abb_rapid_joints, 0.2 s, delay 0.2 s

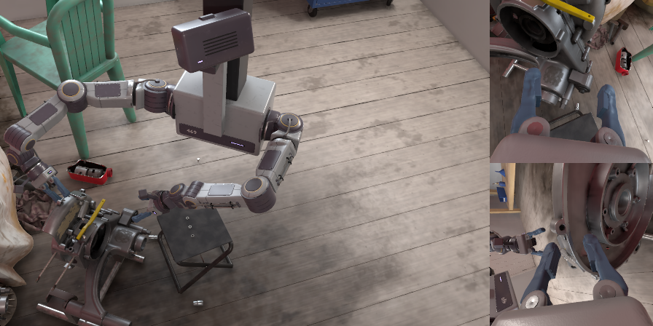R joints 106 70 61 59 69 -65 78, 398 -414 507, 25 77 -59, 26 -64 -72, 30. L joints 92 1 65 98 12 15 -81, 328 -182 449, 16 -79 -59, -98 -19 0, 72. Torso joints 14. Base. Camera 1021 312 1759, -60 -13 -79, -29 95 6
T_ROB_R: MoveAbsJ [106.1,70.0,61.1,58.9,68.8,-64.7,78.3], vmax, fine, tool0;
T_ROB_R: g_MoveTo 30.0;
T_ROB_L: MoveAbsJ [91.8,0.9,64.8,97.7,11.7,14.8,-81.2], vmax, fine, tool0;
T_ROB_L: g_MoveTo 71.8;
Set_torso [13.9];
Set_base [0.0,0.0,0.0];

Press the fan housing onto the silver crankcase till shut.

T_ROB_R: MoveAbsJ [97.5,73.0,71.6,68.5,60.8,-57.9,88.5], vmax, fine, tool0;
T_ROB_L: MoveAbsJ [91.8,1.0,64.8,97.8,11.7,14.6,-81.2], vmax, fine, tool0;
